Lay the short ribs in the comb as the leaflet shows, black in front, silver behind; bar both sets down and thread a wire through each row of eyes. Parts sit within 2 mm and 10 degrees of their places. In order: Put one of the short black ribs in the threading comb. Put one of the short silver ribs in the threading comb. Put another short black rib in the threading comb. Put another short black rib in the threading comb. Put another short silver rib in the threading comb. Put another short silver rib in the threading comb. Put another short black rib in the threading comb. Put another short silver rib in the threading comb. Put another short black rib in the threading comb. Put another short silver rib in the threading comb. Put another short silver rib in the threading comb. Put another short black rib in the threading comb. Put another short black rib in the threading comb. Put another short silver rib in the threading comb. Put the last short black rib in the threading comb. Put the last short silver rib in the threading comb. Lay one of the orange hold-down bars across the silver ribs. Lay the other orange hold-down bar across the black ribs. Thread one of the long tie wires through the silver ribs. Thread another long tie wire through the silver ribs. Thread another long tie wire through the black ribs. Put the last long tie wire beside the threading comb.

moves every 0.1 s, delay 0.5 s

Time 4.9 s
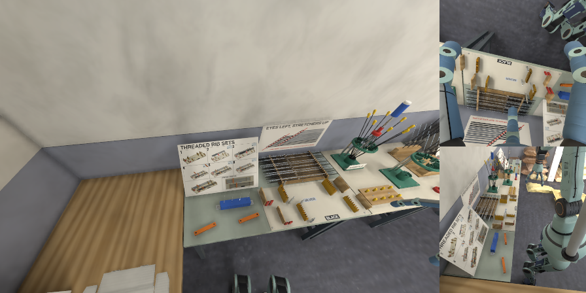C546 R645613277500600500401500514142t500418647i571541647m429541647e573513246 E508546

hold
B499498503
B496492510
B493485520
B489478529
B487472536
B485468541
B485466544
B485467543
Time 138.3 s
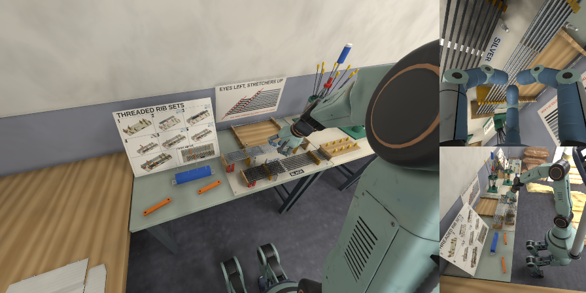C545 R565618371487591540472458586013t500485632i513507632m488507632e550516277 E482545

R484516547506500502500
R483517547506500502500
R483517547506500502500
R483518547507500502500
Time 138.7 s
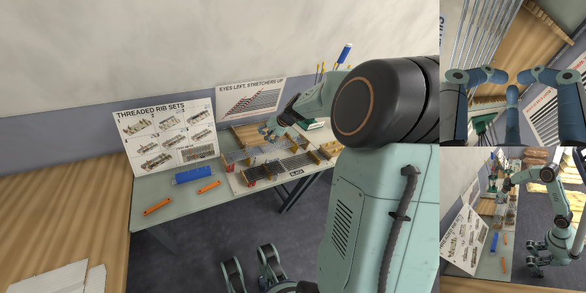C545 R558620393485587547473451583014t500485633i513508633m487507633e551523290 E482545

R485518546506500501500
R485519544506500501500
R487519539505500502500
R490518528
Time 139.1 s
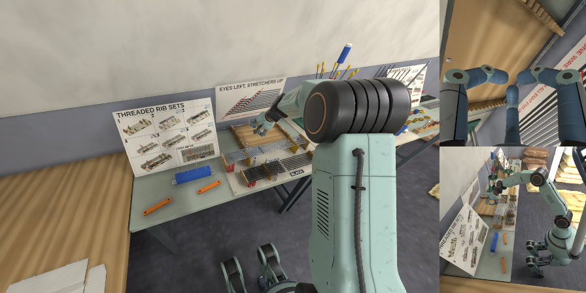C545 R551625413482583553474444579014t500485633i513508633m487507633e551535304 E482545

R494516517
R497512510
R498508507
R499505504
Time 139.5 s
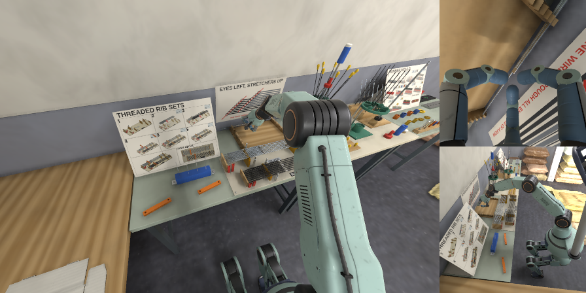C545 R544633433481579559475438575014t500485633i513508633m487507633e550550317 E482545

hold
hold
R500501499t500505500i496497500m505498500
R500501499501501500500
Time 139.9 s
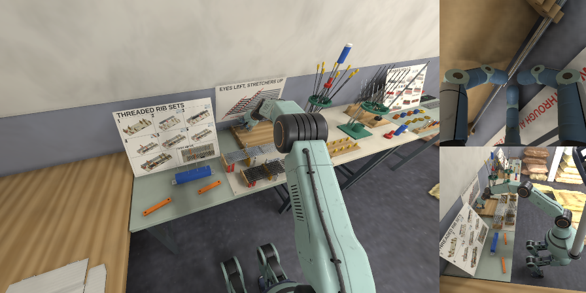C545 R541639442480577560476436573014t500485633i513508633m487507633e550562323 E482545

R500500500t500505500i496497500m505497500
R500499500500500500500t500505500i495497500m505497500
R500499500t500500499i495497500m505497500
R500498501t500500499i495497499m505496499
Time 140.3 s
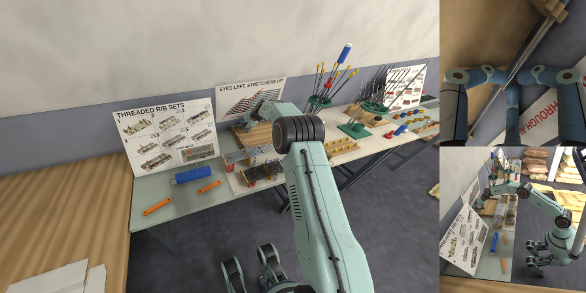C545 R541640443480577561476436573014t500485633i513508633m487507633e550563324 E482545

R500498501t500503498i498498498m502498498
R500498500t500506497i496497495m504497495
Ri495497495m505497495
R500499500
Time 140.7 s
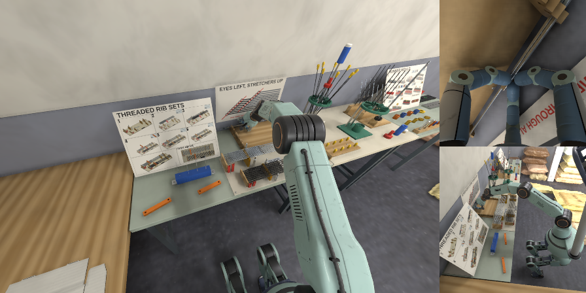C545 R541640443480576561476436573005t500489634i509506634m492506634e549563323 E482545

hold
hold
R500498500
R500496500
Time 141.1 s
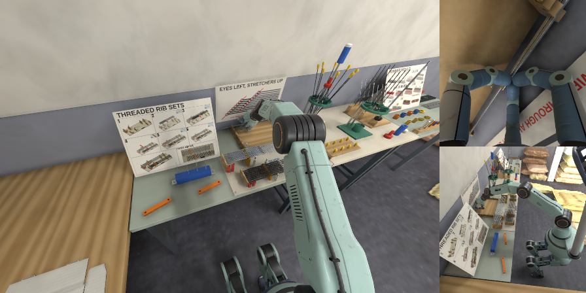C545 R541639443480576561476436573002t500490633i507504633m493504633e550562323 E482545

R500495499
R501494497
R502492495
R503490492
R504484486
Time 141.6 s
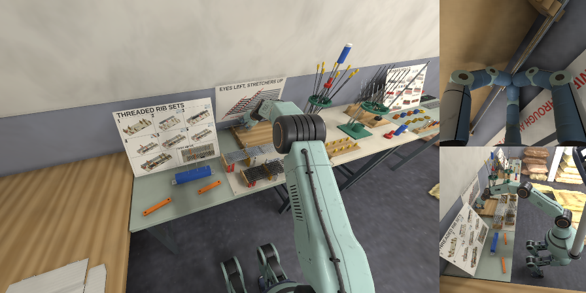C545 R541639443480576561476436573001t500490633i507504633m493504633e550562323 E482545

R506480479
R508476470499500499500
R508477462497500499500
R507477456496500499500
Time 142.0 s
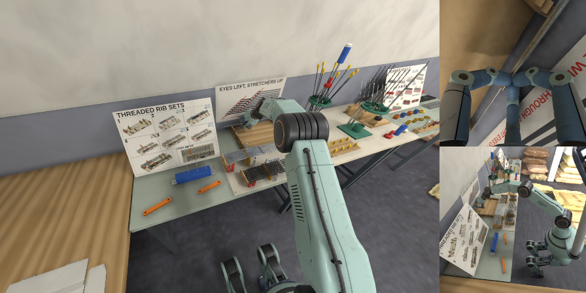C545 R541636442480576561476436573001t500490633i507504633m493504633e550559322 E482545

R507478453496500499500
R505482451495500499500
R503487450494500498500
R500493449492499498500
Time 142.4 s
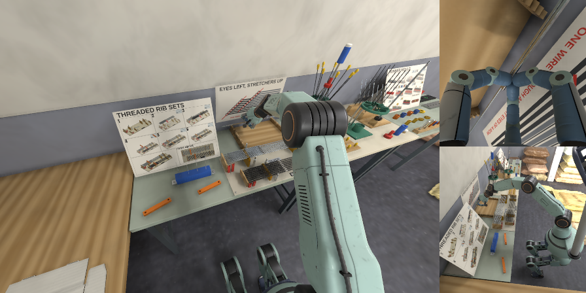C545 R543628433481576561476436573001t500490633i507504633m493504633e550547315 E482545

R498498448491499498500
R500501449492500498500
R502502450494500498500
R507504454496500498500
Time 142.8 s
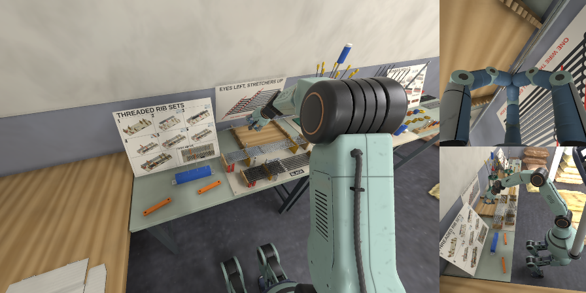C545 R546619413482580558476439576001t500490633i507504633m493504633e549531300 E482545

R510505460
R507504476
R503502491
hold
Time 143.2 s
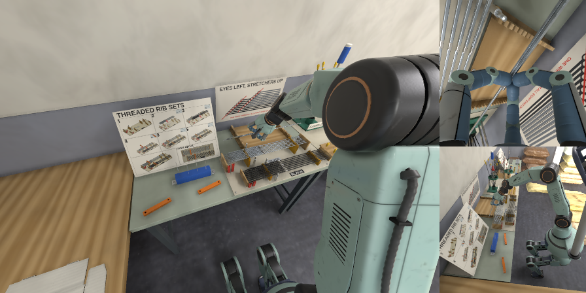C545 R546617391484585550474448581001t500490633i507504633m493504633e548521285 E482545

R500500501499500500500
R500500500
R500502499
R502510492500500501500
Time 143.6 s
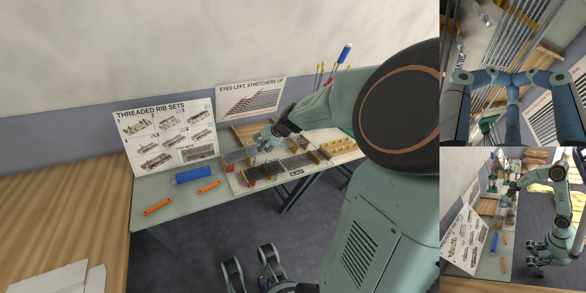C545 R549619375485587547473450583001t500490633i507504633m493504633e547515275 E482545

R504518485
R504521486499500501500
R503520491
R501516496
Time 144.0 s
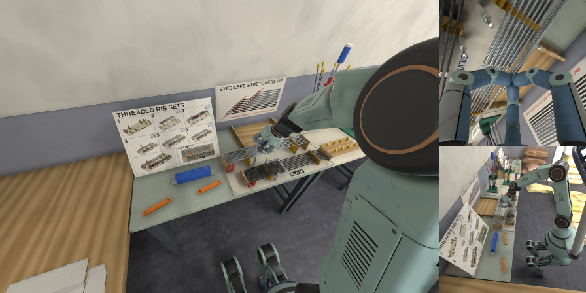C545 R549619374485587546473451583001t500490633i507504633m493504633e547515275 E482545

R500512499
R500509500
R500507500500500499500
R500504500
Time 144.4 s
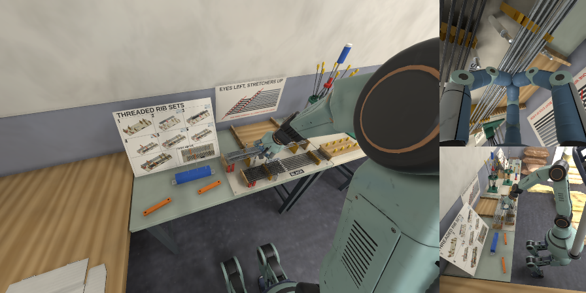C545 R550625370484587546474451583001t500490633i507504633m493504633e547515276 E482545

hold
hold
hold
Rt500504497i496498496m504498496
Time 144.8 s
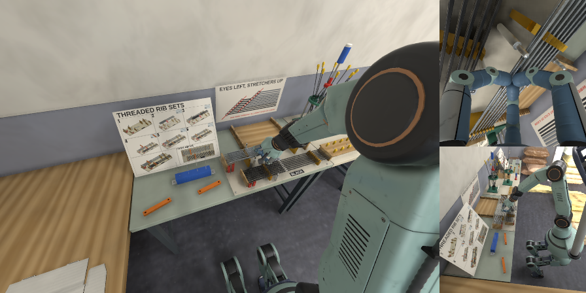C545 R551631369484588546474452584001t500490633i507504633m493504633e548517279 E482545

Rt500499498i501500498m499500498
Rt500494499i506503499m493503499
Rt500492500i508504500m491504500
Rt500493501m492504501
hold
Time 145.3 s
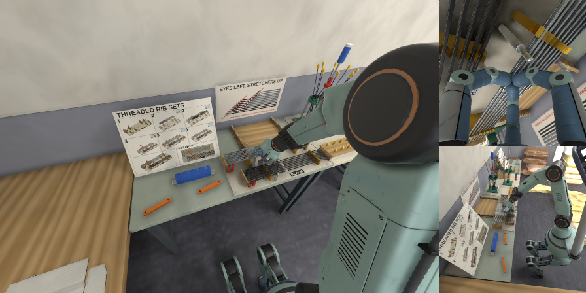C545 R551632369485588546473452583001t500490633i507504633m493504633e548517279 E482545

Rt500499500
hold
hold
hold
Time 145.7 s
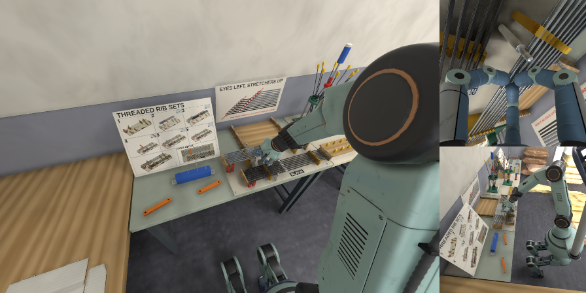C545 R551632369485588546473452583011t500485632i511506632m489506632e548517279 E482545

R501497498
R502491495501500500500
R502490495
hold
R500499500
hold
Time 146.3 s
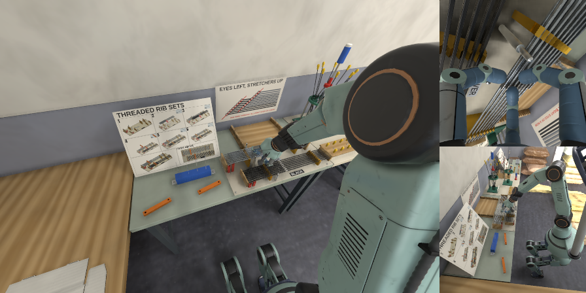C545 R551632369485588546473452583020t500482633i515509632m484509633e548517279 E482545

hold
R498481504
R494465508499499500500
R482473503496498499500
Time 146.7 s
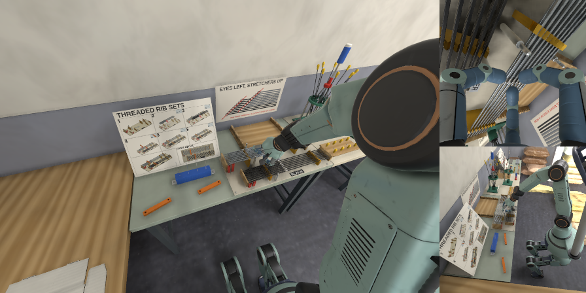C545 R551629367485587546473451583020t500482633i515509632m484509633e548516276 E482545

R468490496494498498500
R460502486492497497500
R459507479491496497500
R458509476491496497500
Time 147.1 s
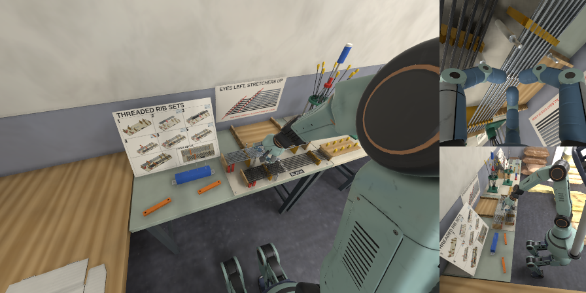C545 R550624368485587546473451583020t500482633i515509632m484509633e547515274 E482545

R457509475491496497500
R458508475490496496500
R458509475490496496500
R459509476491496497500
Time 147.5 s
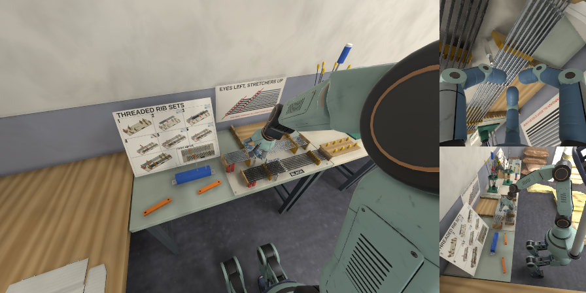C545 R537620365486592537468460586020t500482633i515509632m484509633e545514270 E482545

R458509475491496497500
R458509475491496496500
R458510476491496496500
R459512476490496496500
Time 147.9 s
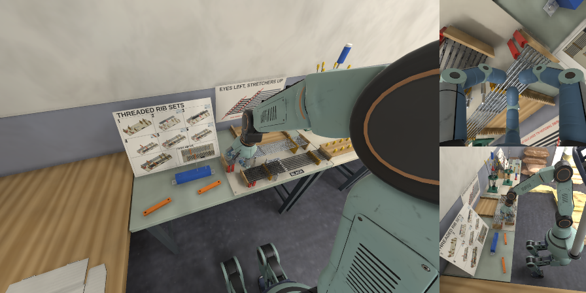C545 R519624354490597523461475589020t500482633i515509632m484509633e542514270 E482545

R463514478491496496500
R475520485
R490524494498499500500
R498517499
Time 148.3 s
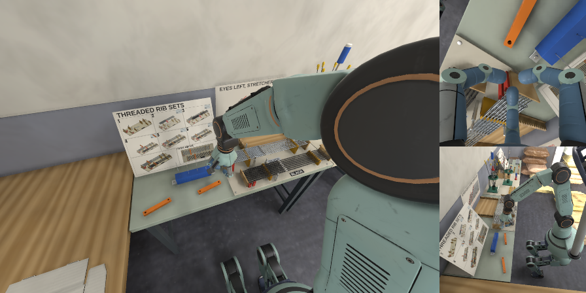C545 R501628343496599510455489588020t500482633i515509632m484509633e538516273 E482545

R500506500
hold
hold
R500502500t500494500i505503500m495503500
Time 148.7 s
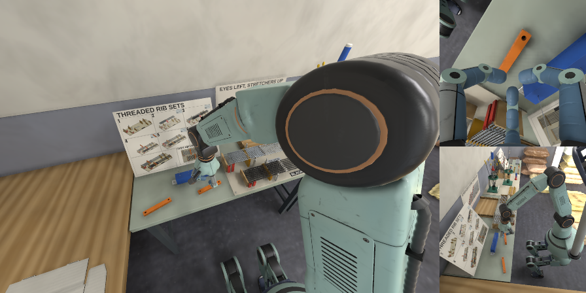C545 R488636335500600501451500587020t500482633i515509632m484509633e530520279 E482545

R501505500t500490500i509505500m492505500
R501506500m492505500
R501505500500501500500
R500505500
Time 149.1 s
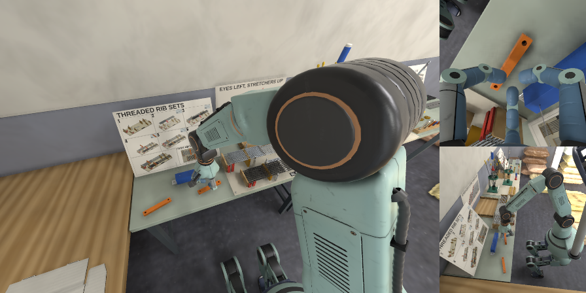C545 R488638335500600500451500587020t500482633i515509632m484509633e529521281 E482545

R500505500
R501505500
R501506501
R501507501
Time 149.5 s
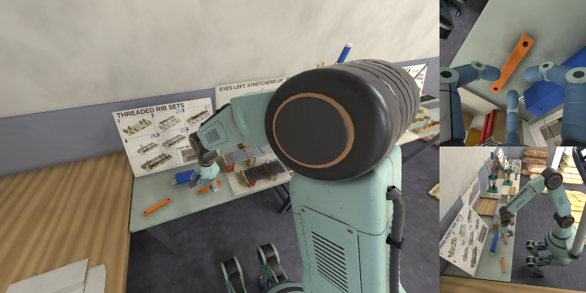C545 R488640335500600500451500587037t500473633i523513632m477513633e528522282 E482545

R500508500
R500509500
R500510500
R500507500
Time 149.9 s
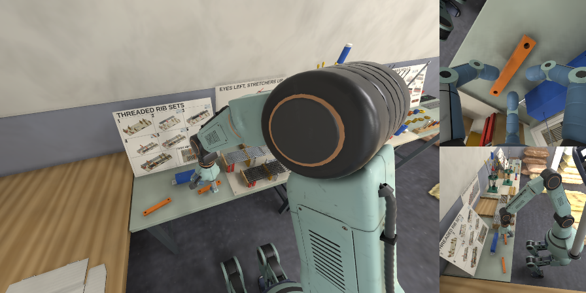C545 R488643335500600500451500587040t500472633i524514633m476514633e528523283 E482545

hold
hold
Rt500507500i496498500m505497500
hold
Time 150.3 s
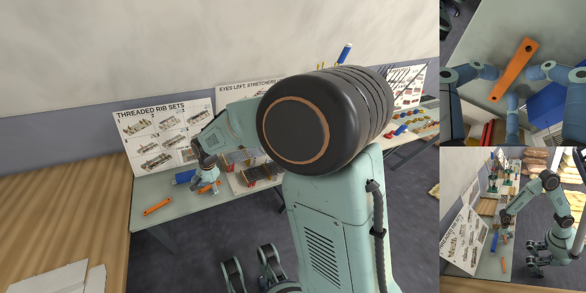C545 R488646335500600500451500587040t500472633i524514633m476514633e527524285 E482545

Ri496498500
Rt500503500i496498500m505497500
Rt500497500i496497500m505497500
Ri496497500
Ri496497500m505497500
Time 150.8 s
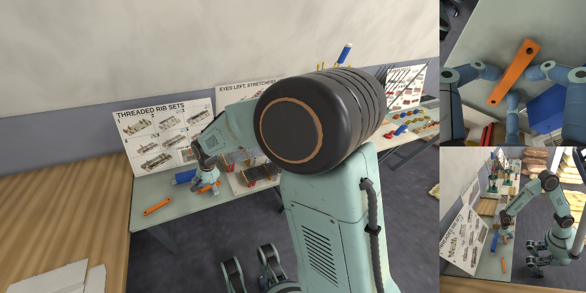C545 R488647335500600500451500587035t500475633i523513633m477513633e526525285 E482545

Ri496498500m505497500
Ri495498500m505497500
Ri495498500m505497500
Ri496497500m503499499
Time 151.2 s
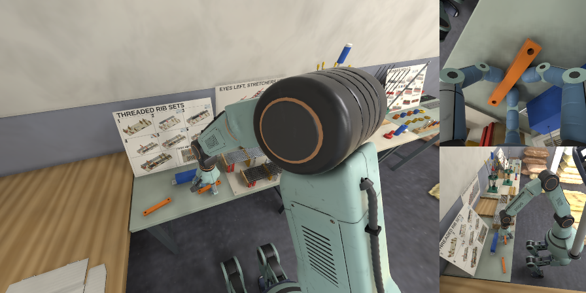C545 R488647335500600500451500587026t500477633i518510633m483510633e526525285 E482545

Ri496497500m500500499
Ri496497500
Ri495497500
Ri495497499
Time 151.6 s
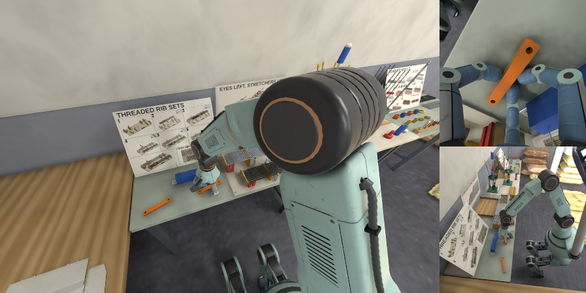C545 R488647335500600500451500587020t500475633i513508633m488507633e526525285 E482545

Rt500503500i497498499
Rt500508498i495496495m506497497
Rt500512495i490494490m511494492
R500499500t500514492i487491486m514492488
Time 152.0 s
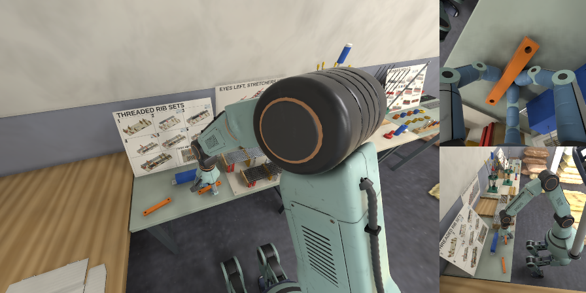C545 R488647335500600500451500587016t500475633i509505633m489506632e526525285 E482545

R500494500m512492490
R500486500t500514493i487489488m512491490
R500477500i488489489
R500474500
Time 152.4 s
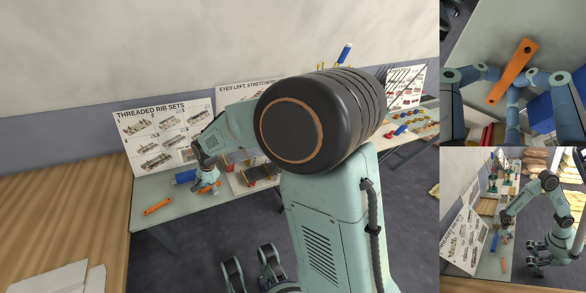C545 R488647335500600500451500587012t500477633i506505633m491506631e526525285 E482545

R500482500
R500494500
hold
hold
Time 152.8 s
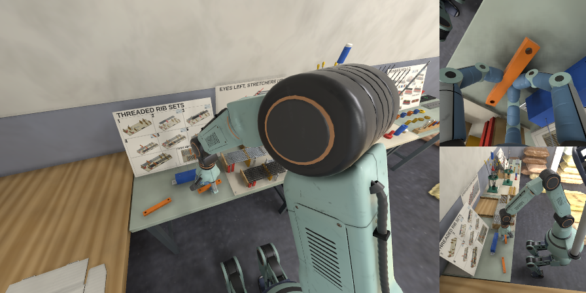C545 R488643335500600500451500587010t500478633i504506632m493506631e527523284 E482545

R518494499500489500500
R535489499500478501500
R542486504501475501500
R541486510501474500500
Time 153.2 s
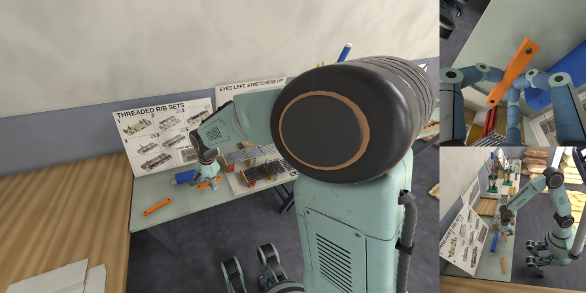C545 R488637335500600500451500587009t500479633i504506632m493506631e529521280 E482545

R539487514500474500500
R538487517500474500500
R534487524501474500500
R527488530500474500500
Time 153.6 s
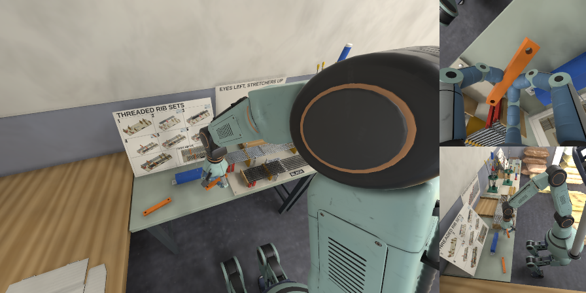C545 R498635335499600500434499576009t500479633i504506632m493506631e533518278 E482545

R523490535500474500500
R521490539501474500500
R520490539501474500500
R520490538500474500500
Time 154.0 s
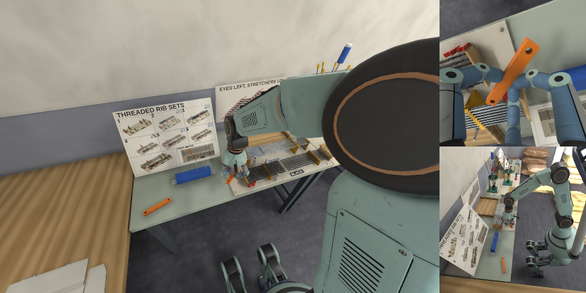C545 R515629341497600501411497545009t500479633i504506632m493506631e539516274 E482545

R524490535500474501500
R525492530501476501500t500514492i489488489m512491489
R518504518501484500500
R509515508501493500500
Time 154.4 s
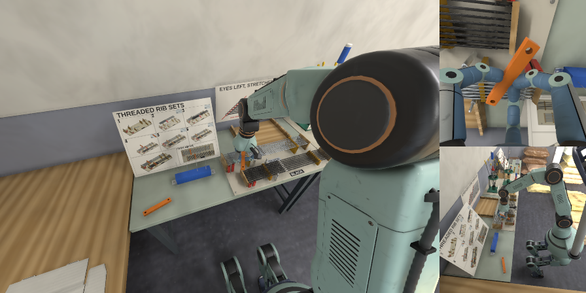C545 R525624356496600500400496508009t500479633i504506632m493506631e540519281 E482545

R502513503
R501504500500500499500
R500500499500500499500
hold
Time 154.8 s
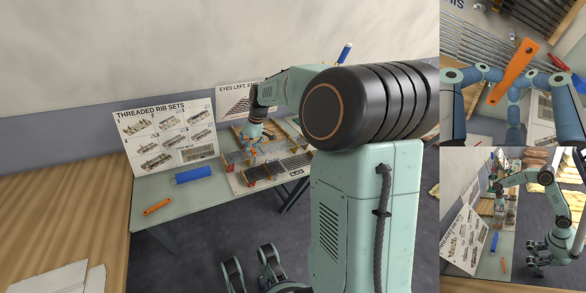C545 R535621370495600498404495472009t500479633i504506632m493506631e542524291 E482545

hold
R500501500
R500504500501500499500
R500506500
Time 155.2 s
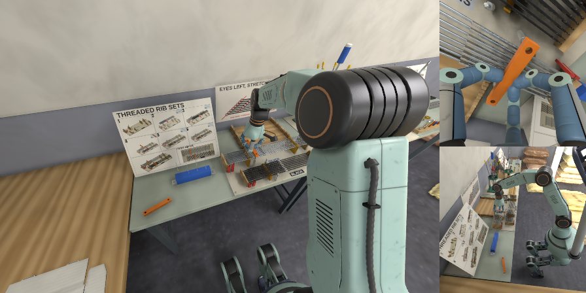C545 R536625371496600498405496468009t500479633i504506632m493506632e543527294 E482545

R500505499
R500505500
R500505500
R500506500
R500505500
